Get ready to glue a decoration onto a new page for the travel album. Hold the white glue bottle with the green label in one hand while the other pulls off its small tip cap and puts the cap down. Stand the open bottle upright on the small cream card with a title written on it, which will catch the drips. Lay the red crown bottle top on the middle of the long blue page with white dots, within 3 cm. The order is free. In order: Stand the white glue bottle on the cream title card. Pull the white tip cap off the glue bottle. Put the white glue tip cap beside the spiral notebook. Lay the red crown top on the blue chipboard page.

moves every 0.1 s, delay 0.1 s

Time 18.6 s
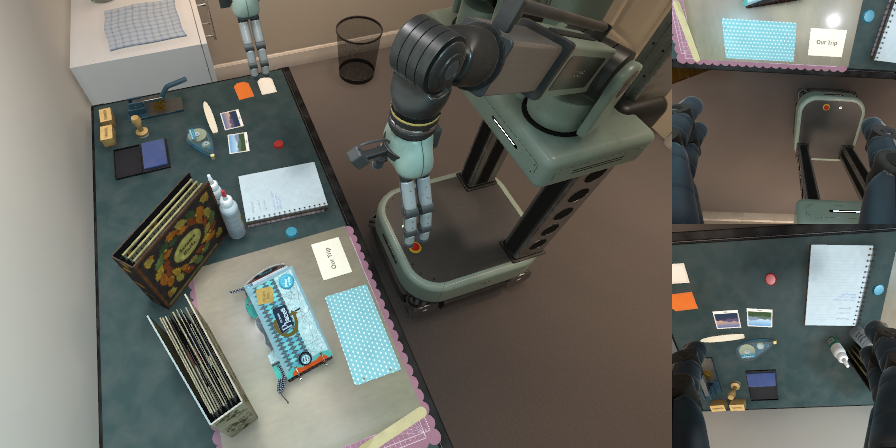C557 R454635448500600500533500406126t500425646i512574647m488574647e476582458 L523626345500600500467500594126t500575645i512426647m488426647e540575360

R500499500 L500499500
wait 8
R500500500t500501500i500499500m500499500 Lt500499500i500501500m500501500
R498505498498498502500t500512500i500488500m500488500 L500499501500503500500t500488500i500512500m500512500
R496511494496495504500 L500499501500507500500i500512500m500512500
R493521488493491507500t500511499i500489499m500489499 L500499501500513500500t500489500i500511500m500511500
R490529483491488509500t500507499i500490499m500490499 L500499500500517500500t500493499i500511499m500511499
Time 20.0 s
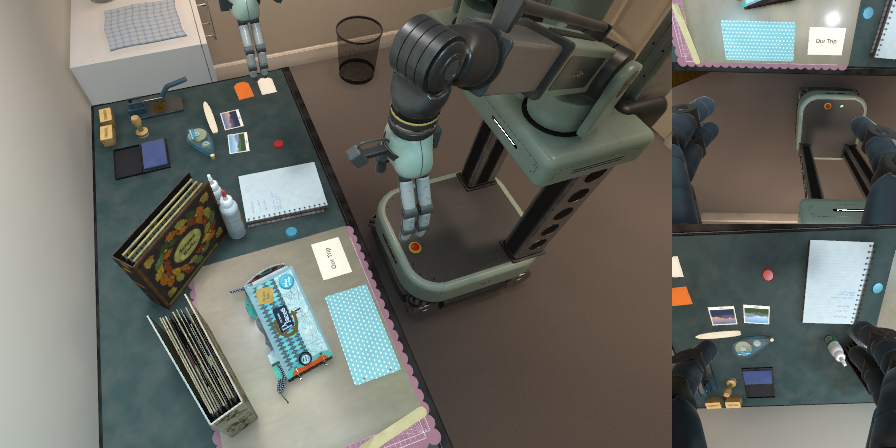C557 R453638447497600496537498407107t500437646i512561647m488561647e477585458 L523626345500600500473500596108t500563646i512438647m488438647e540575360

R488535479489485511500t500506500i500489500m500489500 L500499500500521500500t500494500i500511500m500511500
R486537477488484512500t500506500i500488500m500488500 L500499500500522500500t500494500i500511500m500511500
R486538477488483513500t500506500i500488500m500488500 L501499500500523500500t500494500i500512499m500512499
R486538478488484513500t500507500i500488500m500488500 L501499500500523500500t500493500i500512495m500512495
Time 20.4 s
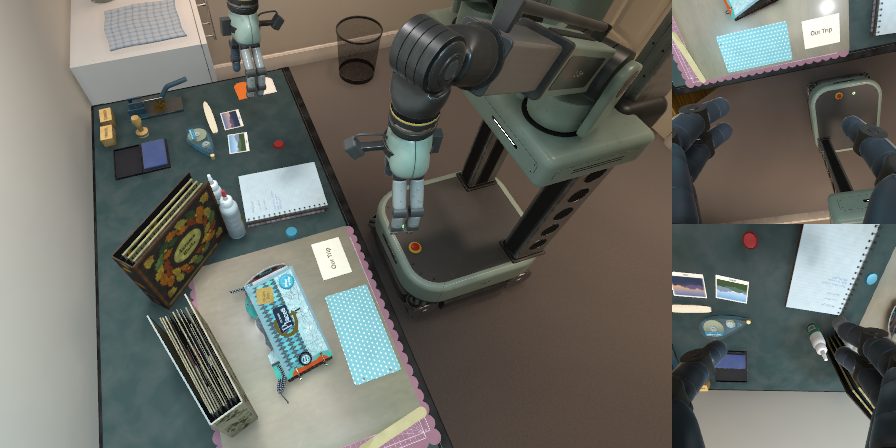C557 R448650439486597482554492416087t500444646i512548647m488548647e479596459 L523626345500600500497500600088t500556646i512451647m488451647e540575360

R486538478488484513500t500508500i500495500m500495500 L500499500500523500500t500492500i500512491m500512491
R486538479487484513500t500509500i500495500m500495500 L500499501500524500500t500491499i500513485m500513485
R486538479487483513500t500509500i500497500m500497500 L500499501500524500500t500491496i500511488m500511488
R486538479487483513500t500504500i500499500m500499500 L500500501500524500500t500491493i500511493m500511493
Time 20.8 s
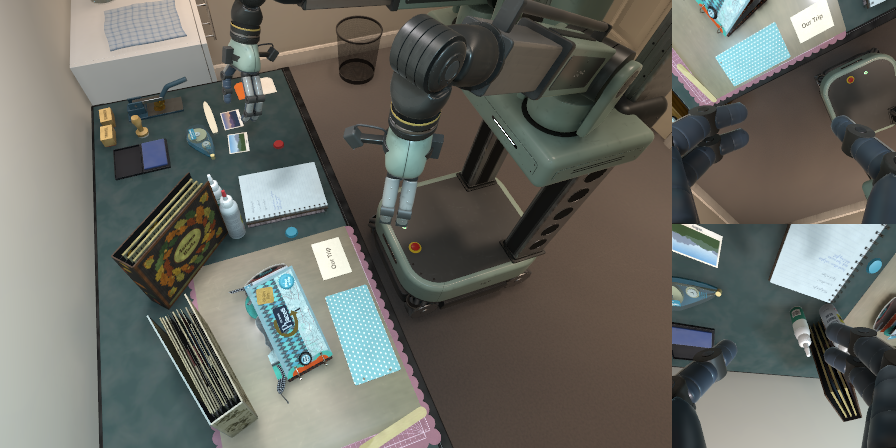C557 R444662432478592468568490427072t500453646i512542647m488542647e480607461 L523626345500600500521500598064t500548645i512466635m488466635e540575360

R486538478488484514500t500504500i500493500m500493500 L500499500500523500500t500491490i500510498m500510498
R486539478488484513500t500504500i500499500m500499500 L500500500500523500500t500487487i500506499m500506499
R485539478487484513500t500508499i500494499m500494499 L500499500500523500500t500489491i500505500m500505500
R485539478487483513500t500517497i500489498m500489498 L500499500500523500500t500491494i500504500m500504500
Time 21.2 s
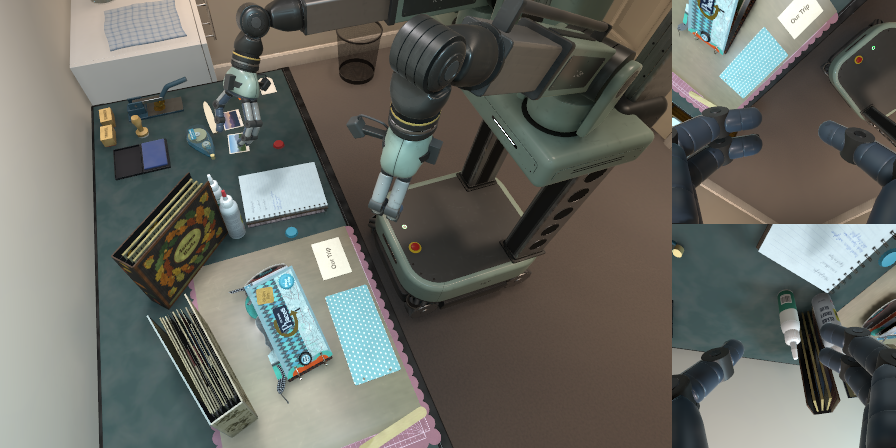C557 R439675424473583451582492443062t500458646i512538647m488538647e479622463 L523626345500600500547500588040t500533633i512476631m488476631e540575360

R485538478488484513500t500501500i500502500m500502500 L500499500500522500500t500494498
R486536480489485512500t500496501 L500499501500520500500t500495500
R489529484491489509500i500507501m500507501 L500499501500515500500t500495500i500500499m500500499
R492520489493492506500 L500499501500510500500t500495499i500501499m500501499
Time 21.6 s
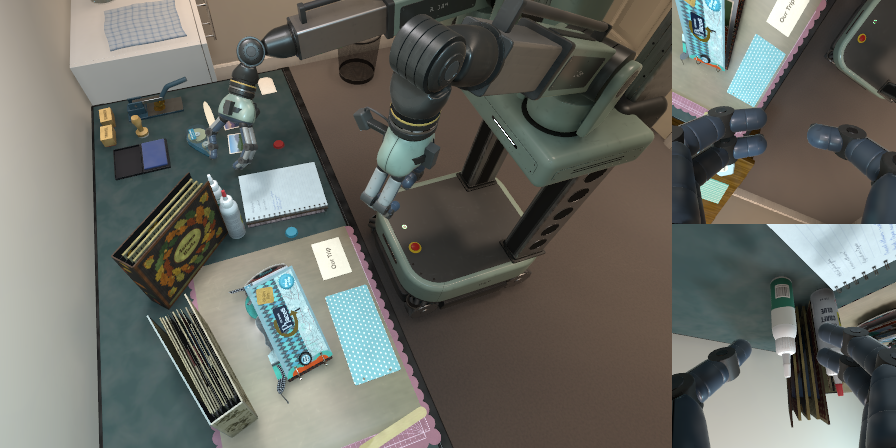C557 R434687416473571435592498460058t500462645i512537646m488537646e474639464 L523626345500600500567500574029t500525630i512480631m488480631e540575360

R496510494496496504500 L500499500500506500500t500496500i500501500m500501500
L501499500t500499499i500502500m500502500
Lt500501500i500500501m500500501
Lt500500501
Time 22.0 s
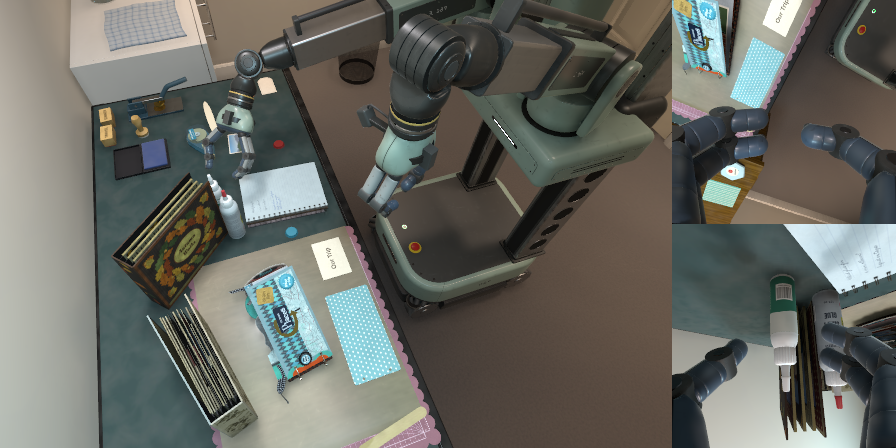C557 R432691414473567430593500465061t500460646i512538646m488538646e472646465 L523626345500600500572500569025t500522629i512481630m488481630e540575360

hold
Lt500499500
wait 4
R498505495t500505500i500495500m500495500
R496511488
R493519481t500505500i500495500m500495500
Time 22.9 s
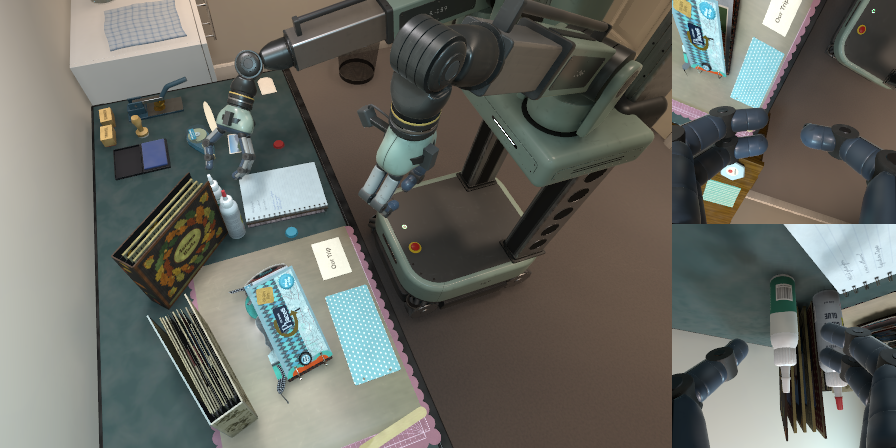C557 R432692413473567430593500464057t500462646i512537647m488537647e472646465 L523626345500600500572500569024t500521629i512480631m488480631e540575360

R491523477i500499500m500499500
R490523477t500508498i500495499m500495499
R491520479t500504499i500498500m500498500
R494515484t500507498i500494499m500494499
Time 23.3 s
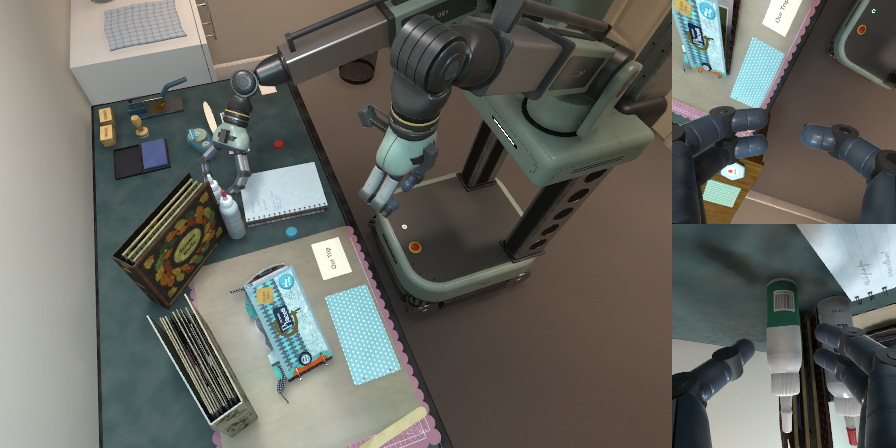C557 R429699406474567430594500465047t500469645i512532646m488532646e469652458 L523626345500600500572500569024t500521629i512480631m488480631e540575360

R496510488t500497501i500500501m500500501
R498506494 L500498501
hold
Ri500501500m500501500
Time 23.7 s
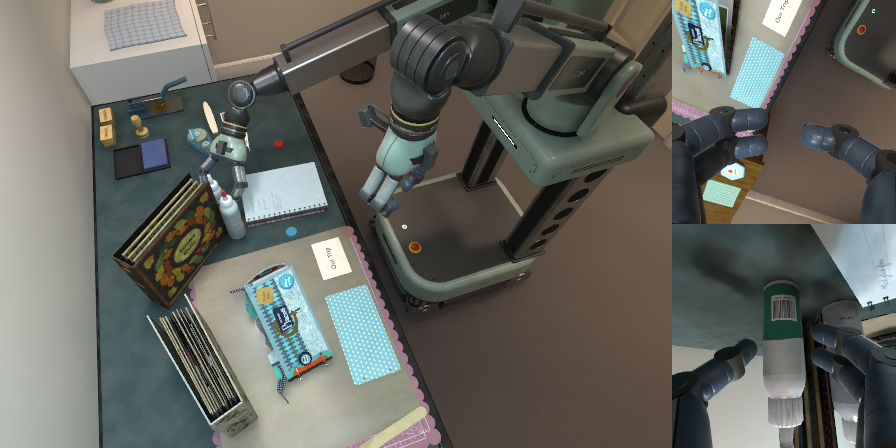C557 R428703402473567430593500464047t500467645i512531647m488531647e466656454 L523626345500600500572500569024t500521629i512480631m488480631e540575360

Rt500505500i500494500m500494500
R500499500
Rt500505500
Rt500505500i500494500m500494500
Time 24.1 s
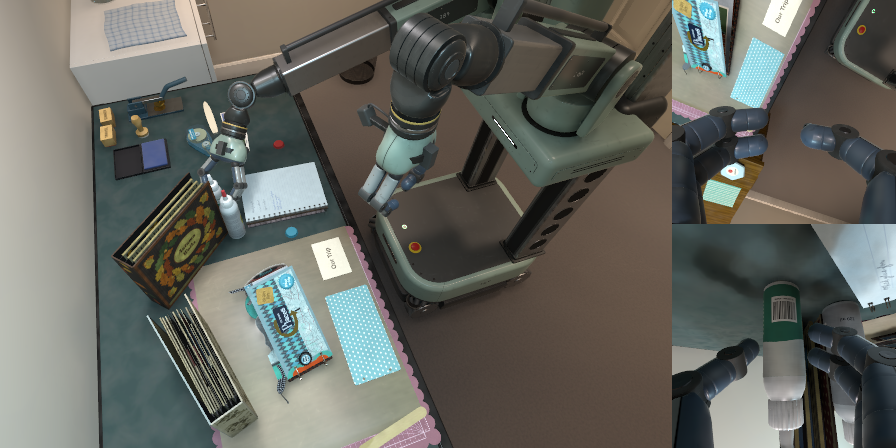C557 R428703402473567430593500464038t500472646i512526647m488526647e466657454 L523626345500600500572500569024t500521629i512480631m488480631e540575360

Rt500505500i500494500m500494500
Rt500505500i500494500m500494500
Rt500505500i500494500m500494500
Rt500500499i500499500m500494500
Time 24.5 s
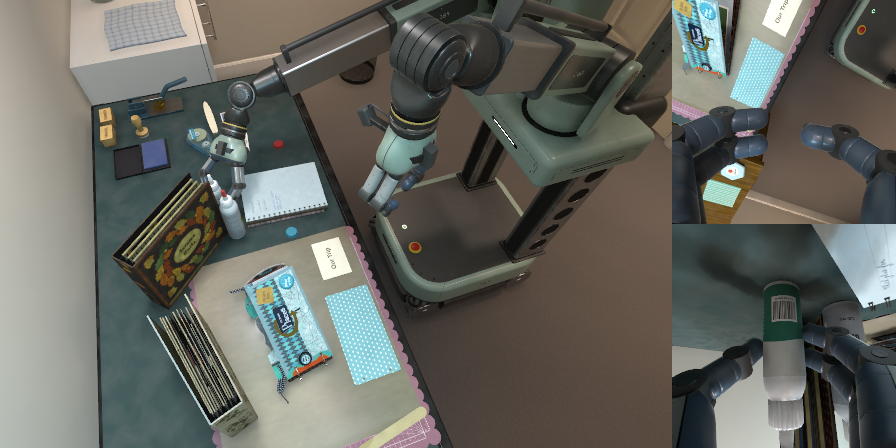C557 R428703402473567430593500464029t500476646i512522647m488521647e466657454 L523626345500600500572500569024t500521629i512480631m488480631e540575360

Rt500504499i500496499m500497499
Rt500510496i500492497m500494497
Rt500517495i500488496m500491496
Rt500513496i500491497m500492497
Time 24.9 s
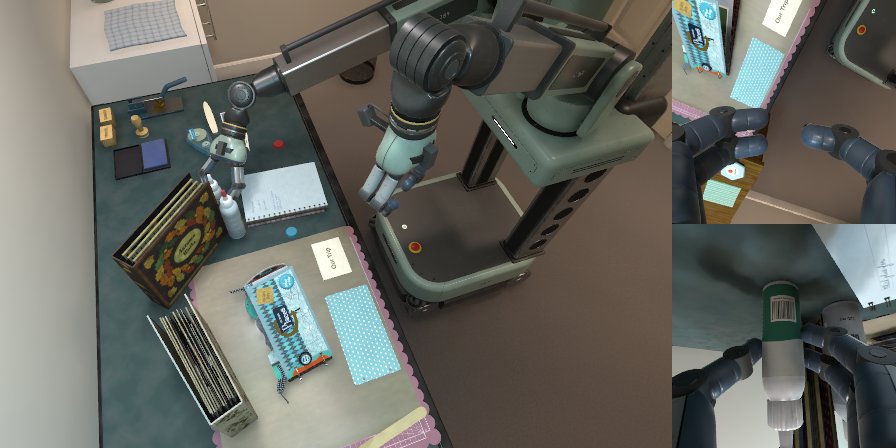C557 R428703402473567430593500464027t500476645i512521647m488519647e466657454 L523626345500600500572500569024t500521629i512480631m488480631e540575360

Ri500491497
hold
Ri500490497
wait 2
R500493500 L498503502500502500500
R502485501 L496507504500505500500
R508473502 L491515508500509500500
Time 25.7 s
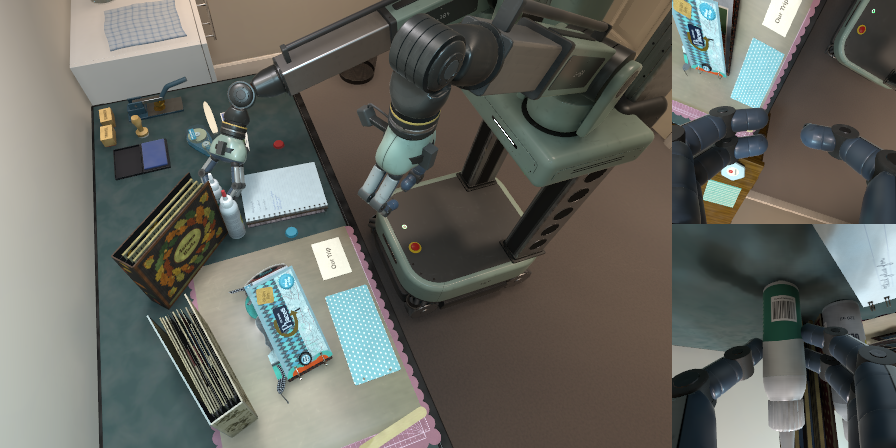C557 R428702402473567430593500464026t500477645i512521647m488519646e467655454 L522627346500600500574500568024t500521629i512480631m488480631e540576360

R517465504500501500500 L488520511500513500500
R531460506500502500500t500513496 L485525514500517500500
R544462507500503500500t500514495i500488496m500490497 L483528515500519500500
R554467504500504500500t500516495i500487496m500489497 L482530516500519500500
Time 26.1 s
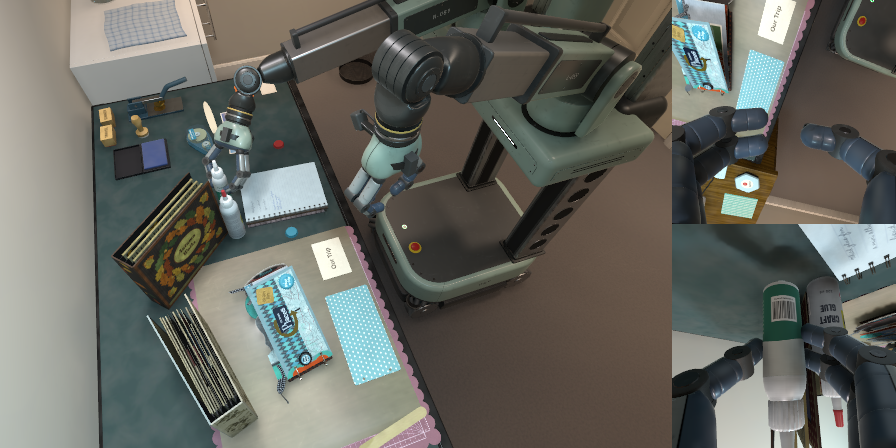C557 R434691403472567431593500463026t500477645i512521647m488519646e472648455 L518633349500600500583500556024t500521629i512480631m488480631e537580363

R561474499500504500500t500516494i500486495m500488496 L482530516500520500500
R563483491500505500500 L482530516500520501500
R564491481500505500500 L482530515500520501500
R561499472500505499500 L482529515500519501500
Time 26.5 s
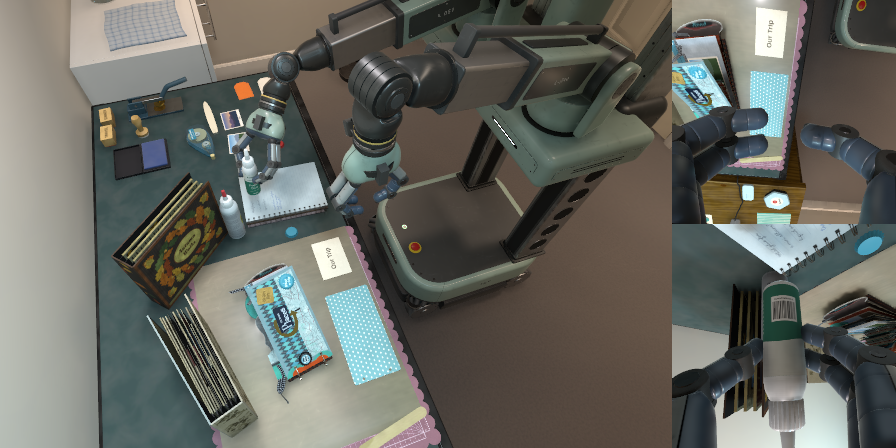C557 R457683402468567433590501457026t500477645i512521647m488519646e498639455 L512645355500600500594500533024t500521629i512480631m488480631e531591368

R559505465500505499500 L482529515500519500500
R556511460500506499500 L482529516500520500500
R553514457500506500500 L482530516500520500500
R551516455499505500500 L482530516500520500500
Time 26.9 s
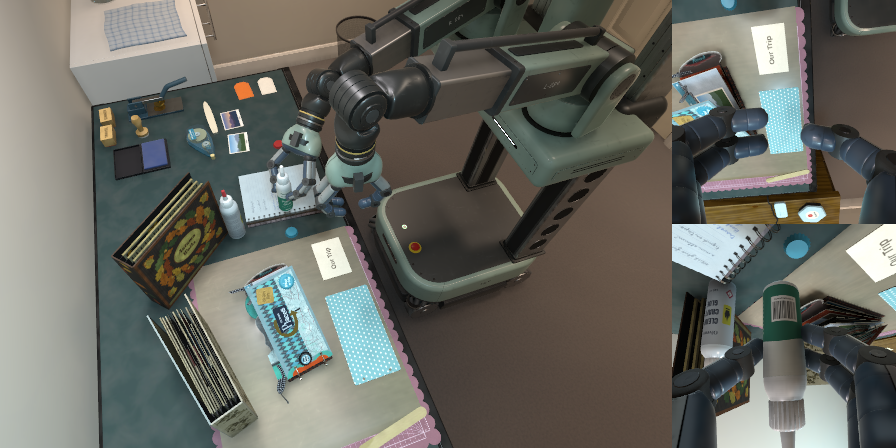C557 R473686391465567435588500452026t500477645i512521647m488519646e512640448 L506654359500600500599500514024t500521629i512480631m488480631e527597371

R550516455499505500500 L482530515500519500500
R549517456500505500500 L483528515500518501500
R545515458500505500500 L484526513500517501500
R536512467 L488520511500513501500
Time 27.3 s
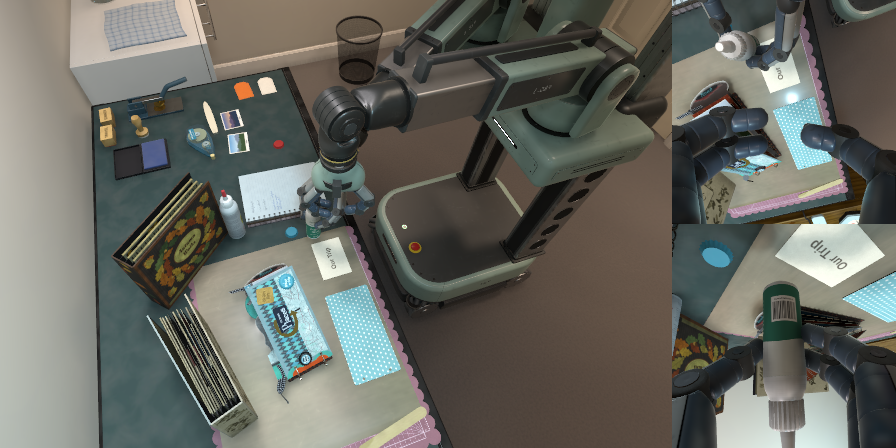C557 R492692375460567438584500446026t500477645i512521647m488519646e531646432 L500665364500600500599500490024t500521629i512480631m488480631e521608376

R525508477499502500500 L491514508500509500500
R514504488 L495507505500505500500
hold
hold
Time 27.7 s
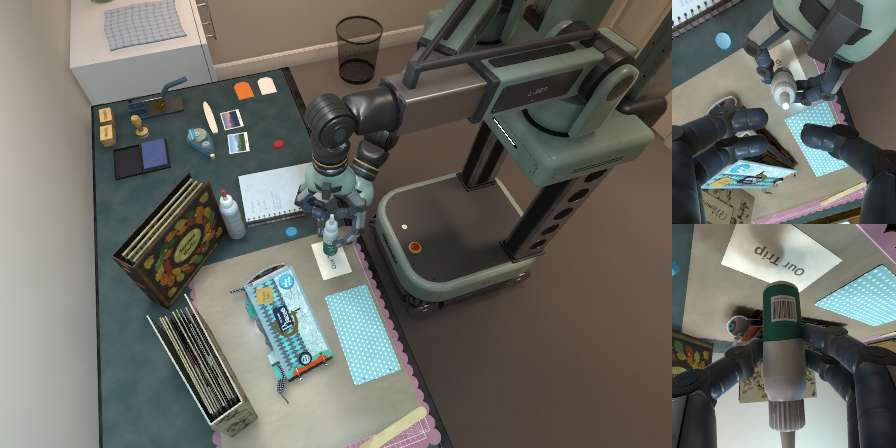C557 R498694368459567438583500445026t500477645i512521647m488519646e537648427 L497669366500600500598500481024t500521629i512480631m488480631e519611378

R500499500
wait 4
R499499501500501500500
hold
hold
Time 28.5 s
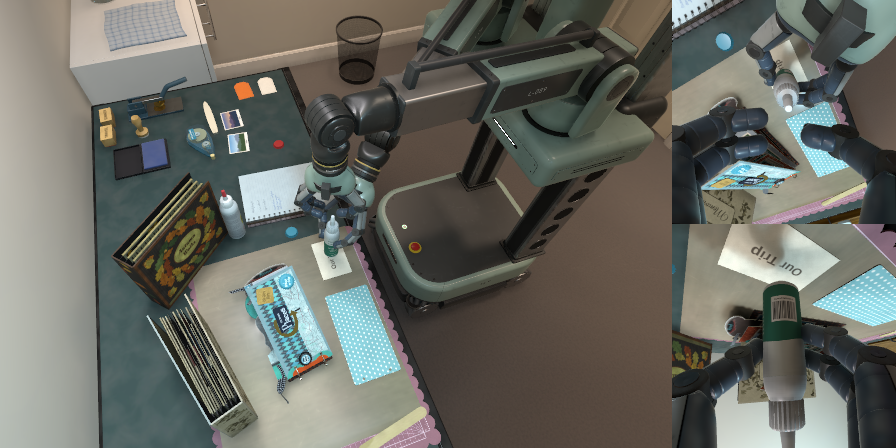C557 R498694368459567438583500444026t500477645i512521647m488519646e537648426 L497669366500600500598500481024t500521629i512480631m488480631e519611378

hold
hold
L502507501t500499499i500501499m500501499
L503515501t500496498i500504498m500504498
L504522501t500498499i500502499m500502499
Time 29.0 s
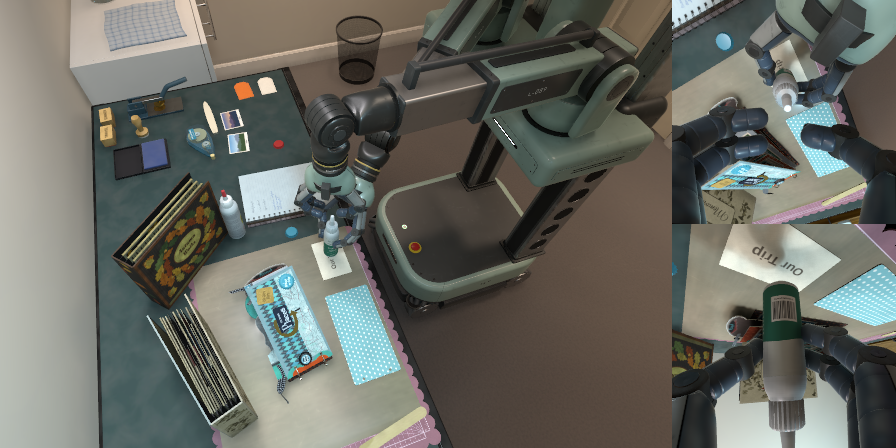C557 R498694368458567438583500444026t500477645i512521647m488519646e537648426 L497669366500600500598500481024t500521629i512480631m488480631e519611378

L503523501t500496499i500504499m500504499
L502519501t500499502i500500501m500500501
L501513501t500499500i500501500m500501500
L500507501t500502501i500499501m500499501
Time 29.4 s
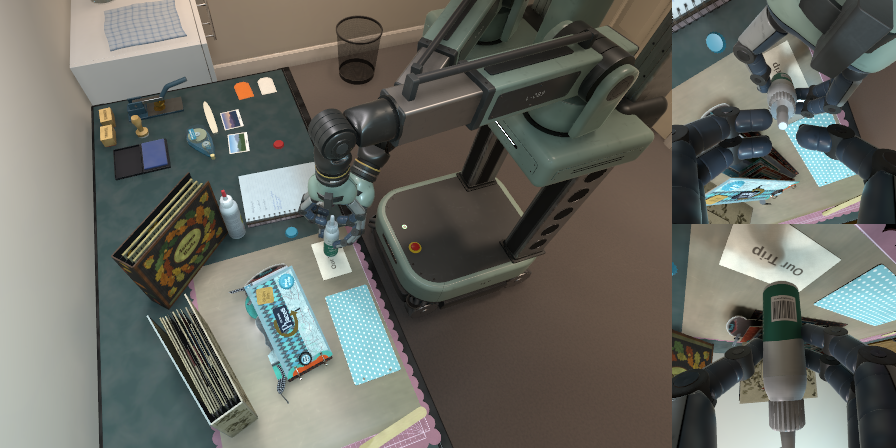C557 R498694368458567438583500444026t500477645i512521647m488519646e537648426 L498677366500600500598500481017t500517628i512484630m488484630e520617378

Lt500501501
hold
L500499500t500495500i500504500m500504500
Li500505500m500505500
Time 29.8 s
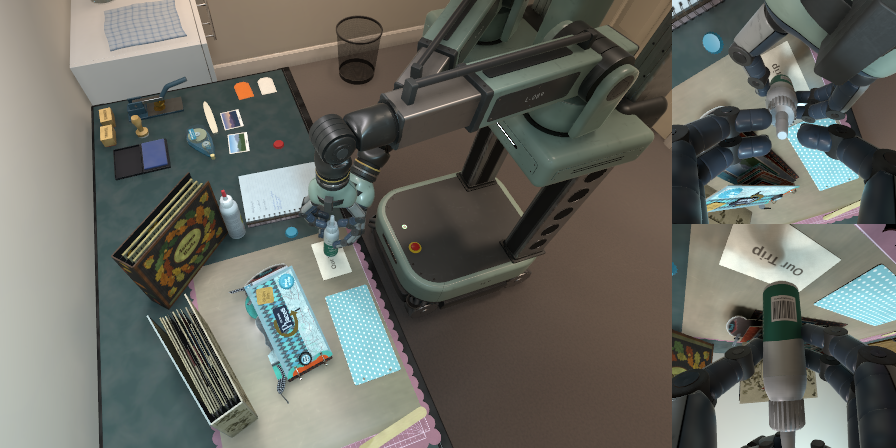C557 R498694368458567438583500444026t500477645i512521647m488519646e537648426 L498679367500600500598500481019t500519630i512483630m488483630e521619378

Lt500495500
Lt500496500i500505500m500505500
Li500505500m500505500
Lt500497500i500500501m500505500
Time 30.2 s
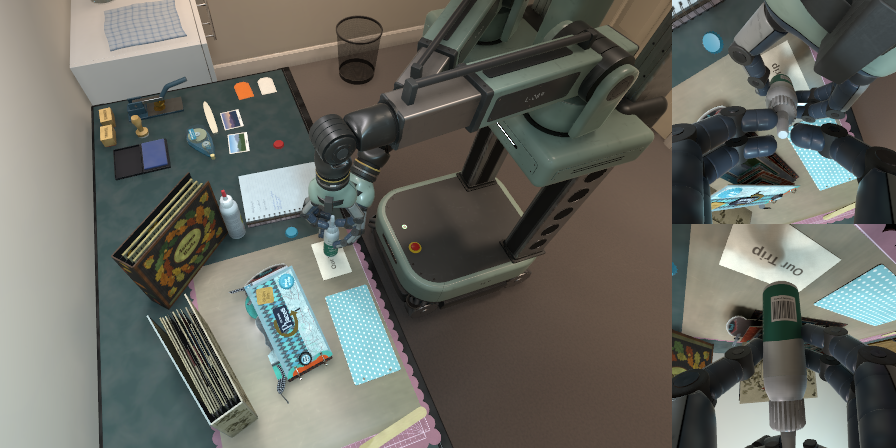C557 R498694368458567438583500444025t500477645i512521647m488519646e537648426 L498679366500600500598500481007t500513629i512488631m488489630e521619378

Lt500497500i500499500m500505500
Lt500501500m500505500
Lt500498498i500505498m500501499
Lt500495496i500508496m500503497
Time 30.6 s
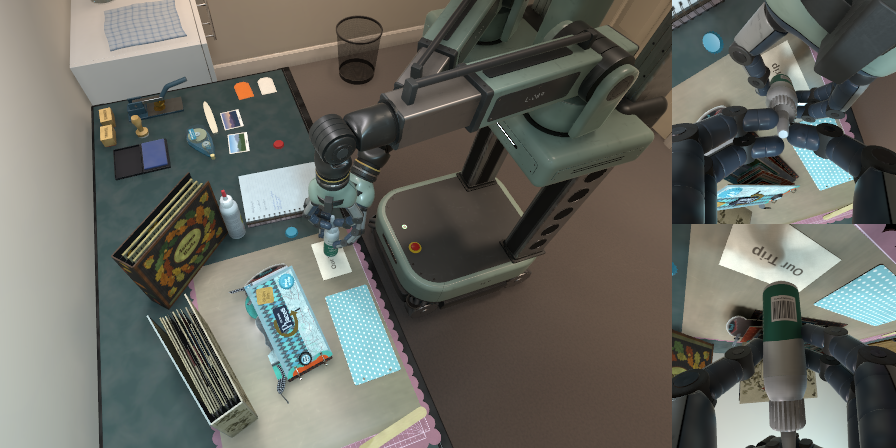C557 R498695368458567438583500444025t500477645i512521647m488519646e537648426 L498679366500600500598500481003t500511630i512488631m488494630e521619378

Lt500491494i500510495m500505496
hold
Lt500492495i500510495m500504498
Lt500492495i500511495
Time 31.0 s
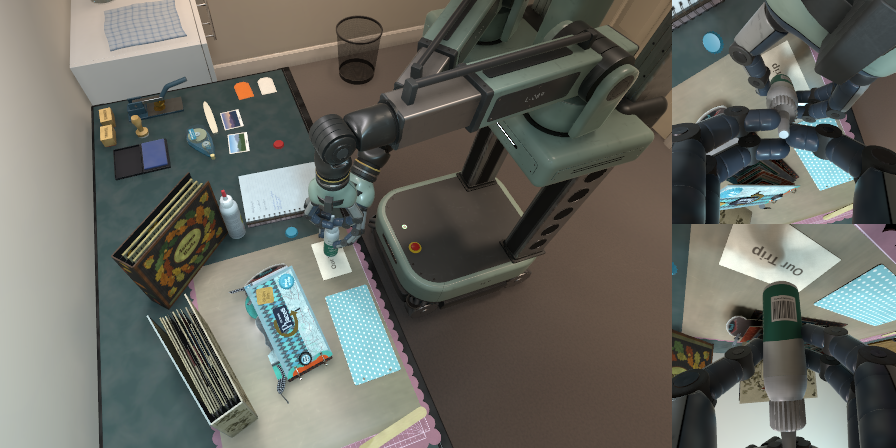C557 R498694368458567438583500444025t500477645i512521647m488519646e537648426 L498679366500600500598500481000t500509628i512489631m488498627e521619378

hold
Lt500491495
hold
L500494501
L500485501
L500477500i500513494m500503499
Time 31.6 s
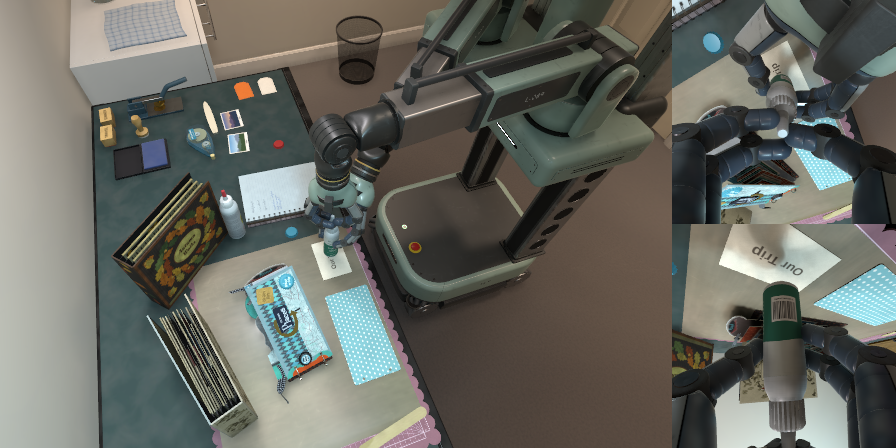C557 R498694368458567438583500444025t500477645i512521647m488519646e537648426 L498678367500600500598500481000t500508629i512489632m488499627e521618378

L500473500
L500478500t500495498m500502500
Li500511494
Lm500502499
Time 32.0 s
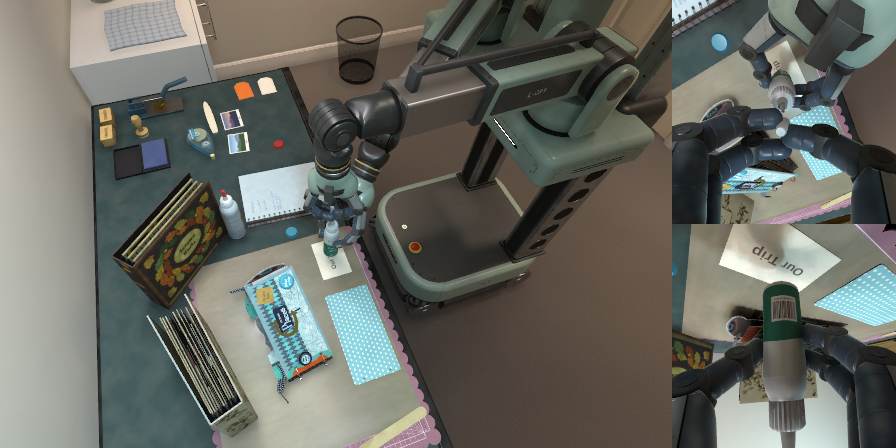C557 R498694368458567438583500444025t500477645i512521647m488519646e537648426 L498670366500600500598500481000t500507628i512491632m488499628e521612378

Lt500494497
hold
Lt500493496i500511493
Li500512492m500503498
R500503501
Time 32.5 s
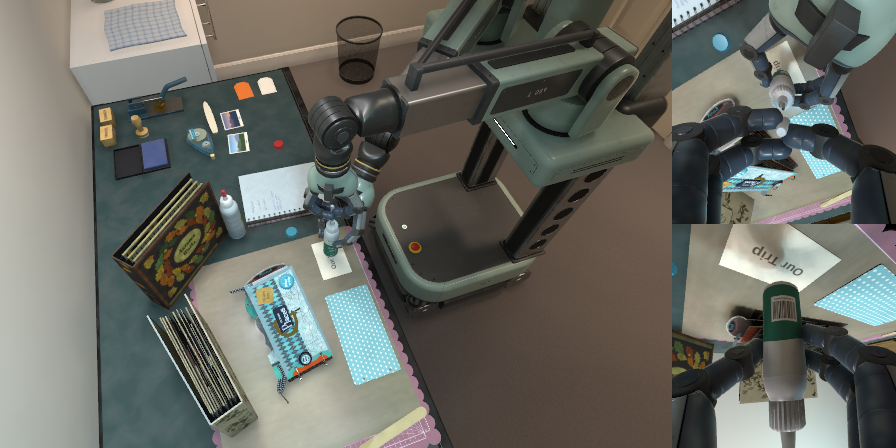C557 R498694368458567438583500444025t500477645i512521647m488519646e537648426 L498670366500600500598500481000t500507628i512491632m488499628e520612378

R500508501
R501515501
R501518500
R501517500
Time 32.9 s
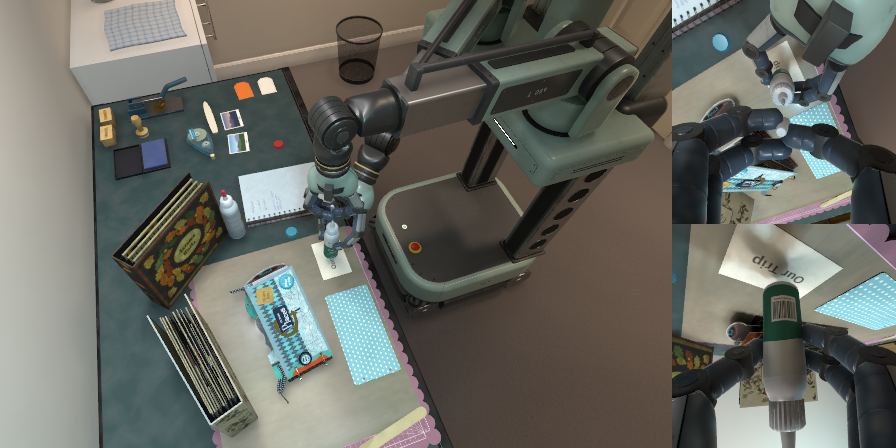C557 R498699369458567438583500444025t500477645i512521647m488519646e537651426 L498670366500600500598500481000t500507628i512491632m488499628e520612378

R500514500t500512497i500489497m500491497
R500508500t500504499i500496499m500497499
Rt500499500i500501500m500501500
Rt500497500i500503500m500503500
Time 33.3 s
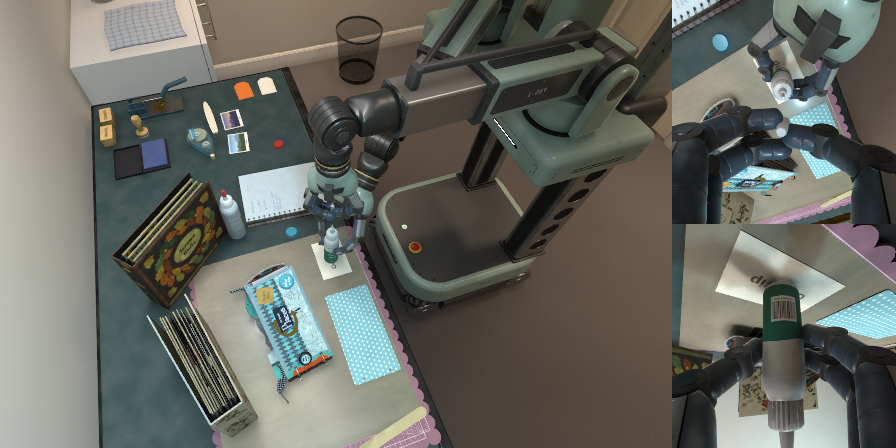C557 R498702368458567438583500444028t500476645i512522647m488520647e537654426 L498670366500600500598500481000t500507628i512491632m488499628e520612378

Rt500496500i500505500m500505500
R500500501t500487500i500514500m500515500
Rt500490500i500511500m500513500
Rt500494500m500509500
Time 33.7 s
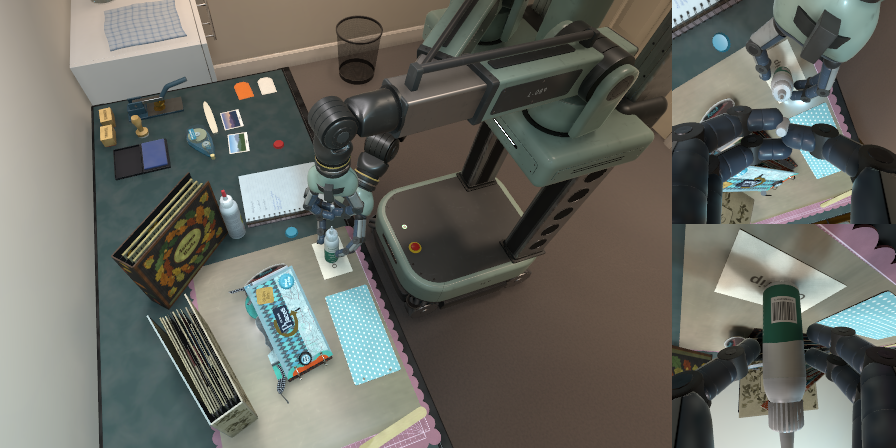C557 R498703368458567438583500444044t500468646i512530647m488528647e537655426 L498670366500600500598500481000t500507628i512491632m488499628e520612378

Ri500502500 Lt500493497i500513491
hold
hold
hold
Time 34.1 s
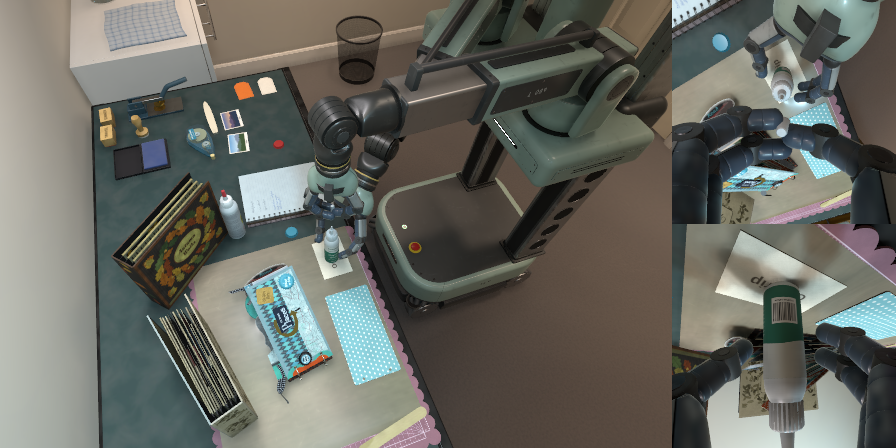C557 R498703369458567438583500444052t500465646i512534647m488534647e537655426 L498670366500600500598500481000t500507628i512491631m488499628e520612378

R503494505
R507488511
R513479521
R515473529
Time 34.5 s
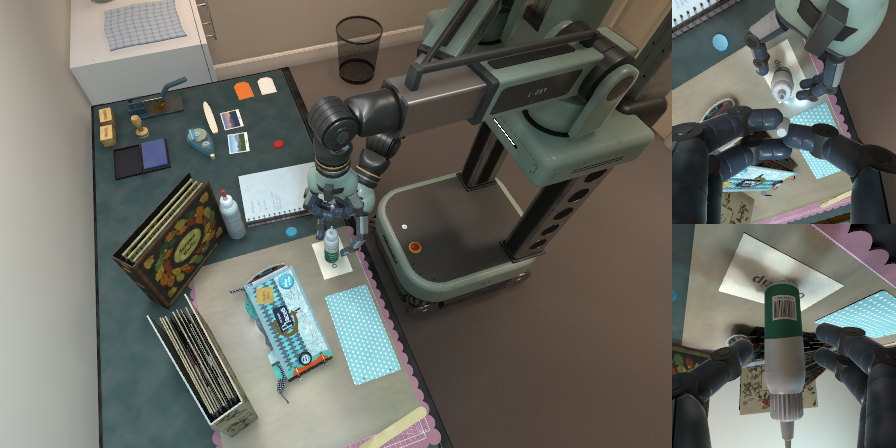C557 R500701371458567438583500444052t500465646i512534647m488534647e538654427 L498670366500600500598500481000t500507628i512491631m488499628e520612378

R509470538500502500500
R498472543500505500500
R482477547500508500500
R470483548500510500500 L499500501
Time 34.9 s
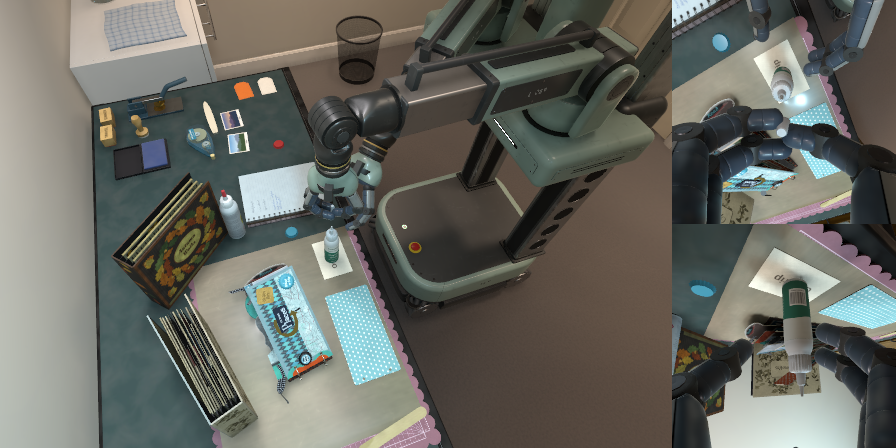C557 R501690385456567440580500440052t500465646i512534647m488534647e542644441 L498670366500600500598500481000t500507628i512491631m488499628e520612378

R460487549500511500500 L496503505500497500500
R456489549501512500500 L492508510500494500500
R454490549501512500500 L486517519500488500500
R454491549500513500500 L481526526500483500500
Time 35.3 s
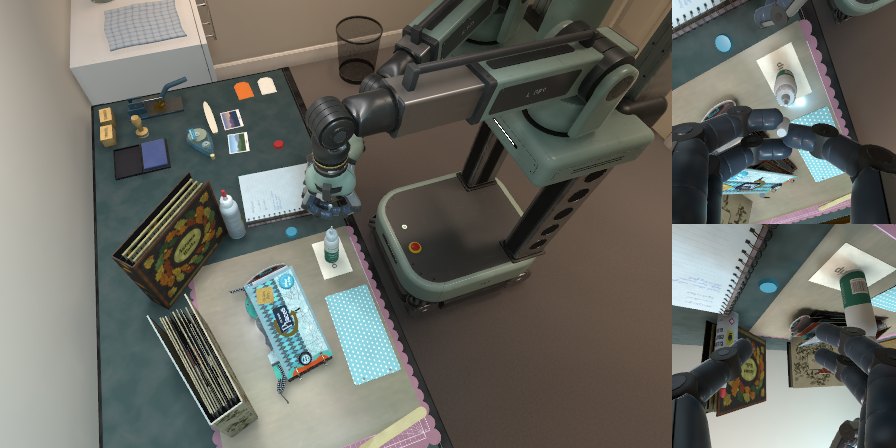C557 R489687399450567445573500432052t500465646i512534647m488534647e537642449 L497672368500600500599500485000t500507628i512491631m488499628e520613379

R454491550500513500500 L479535532500479500500
R454490550500513500500 L481541534500478500500
R455490551500513500500 L486547534500479500500
R456490551500513501500 L492552532500481500500
